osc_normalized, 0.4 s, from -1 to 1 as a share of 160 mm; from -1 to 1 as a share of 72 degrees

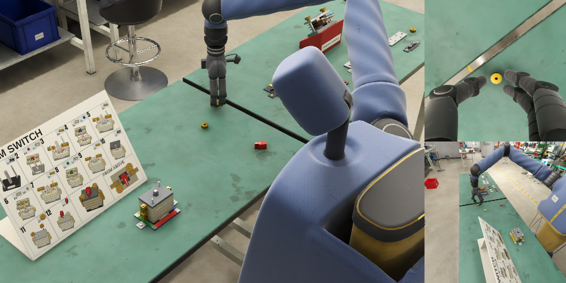R 812 -393 39, 0 0 -100, -82 58 0, 32, tips 0 -28 177, 15 27 178, -15 26 178. Base. Camera -477 835 1236, 57 -54 -62, -69 -73 0

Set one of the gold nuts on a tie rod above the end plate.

[-0.004, 0.003, -0.021, 0.000, 0.001, -0.007, 0.58, 0.000, 0.000, 0.000, 0.000, 0.000, 0.000, 0.000, 0.000, 0.000, 0.000, 0.000, 0.000]
